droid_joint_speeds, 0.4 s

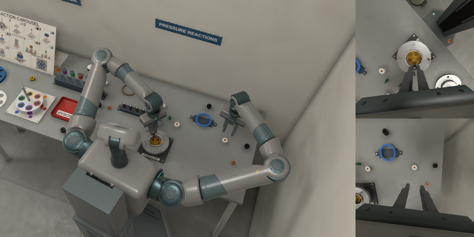R joints 120 55 -105 110 -71 94 -124, 537 -321 201, -1 0 -100, -4 -100 0, 36. L joints 105 21 -90 131 104 -86 -8, 390 34 126, 0 1 -100, -88 47 0, 14. Torso joints 585. Base. Camera -421 -423 1623, 52 21 -83, 46 -89 6

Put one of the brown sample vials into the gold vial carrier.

[0.00, 0.00, 0.00, 0.00, 0.00, 0.00, 0.00, 0.72, -0.10, -0.01, -0.08, 0.03, -0.15, 0.03, 0.04, 0.94, 0.000, 0.000, 0.000, 0.000]
